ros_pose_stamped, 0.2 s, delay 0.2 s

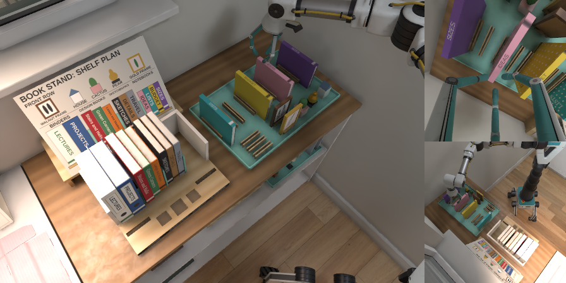R 419 -799 166, 11 -9 -99, 64 77 0, 35, tips 0 -24 200, 21 12 200, -21 12 199. Base. Camera 456 120 1007, 9 -51 -85, -99 -17 0
pose: {position: {x: 0.4194, y: -0.7989, z: 0.1660}, orientation: {x: 0.340, y: 0.938, z: -0.024, w: 0.069}}
gripper: {position: 0.0354}
thumb: {thumb_x: 0.0000, thumb_y: -0.0241, thumb_z: 0.1996}
index: {index_x: 0.0209, index_y: 0.0118, index_z: 0.1999}
middle: {middle_x: -0.0209, middle_y: 0.0121, middle_z: 0.1994}
base: {forward: 0.0000, left: 0.0000, turn_left: 0.000}

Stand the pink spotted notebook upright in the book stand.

pose: {position: {x: 0.4191, y: -0.7993, z: 0.1473}, orientation: {x: 0.338, y: 0.938, z: -0.029, w: 0.071}}
thumb: {thumb_x: 0.0000, thumb_y: -0.0239, thumb_z: 0.1997}
index: {index_x: 0.0213, index_y: 0.0119, index_z: 0.1999}
middle: {middle_x: -0.0207, middle_y: 0.0119, middle_z: 0.2000}
base: {forward: 0.0000, left: -0.0001, turn_left: 0.000}
